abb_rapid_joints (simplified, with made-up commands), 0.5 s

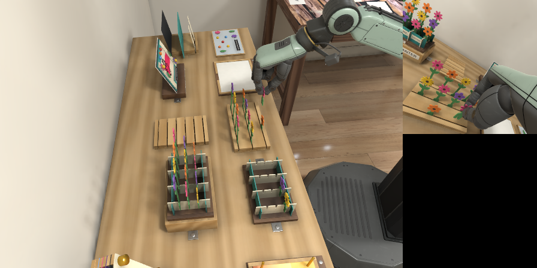R joints -4 -12 122 0 -67 0, 515 53 121, 12 2 -99, 99 7 12, 0, tips 19 49 147, 22 64 150, 8 53 81, -13 49 73. Torso joints 740. Base. Camera 532 702 658, 18 -63 -75, -98 -21 -6
MoveAbsJ [-4.3,-11.6,122.4,0.1,-66.6,0.5], v10, fine, tool0;
g_MoveTo 0.0;
Set_thumb [19.1,48.9,147.5];
Set_index [22.2,64.0,149.7];
Set_middle [8.2,52.6,81.2];
Set_ring [-13.4,48.8,72.7];
Set_torso [739.8];
Set_base [0.0,0.0,0.0];

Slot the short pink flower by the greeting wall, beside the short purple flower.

MoveAbsJ [-27.6,-11.2,125.5,-16.0,-73.4,22.2], v300, fine, tool0;
Set_thumb [21.1,61.0,142.9];
Set_index [24.4,50.6,144.4];
Set_middle [8.3,53.7,76.2];
Set_ring [-13.4,50.1,68.6];
Set_base [-0.1,0.0,0.0];
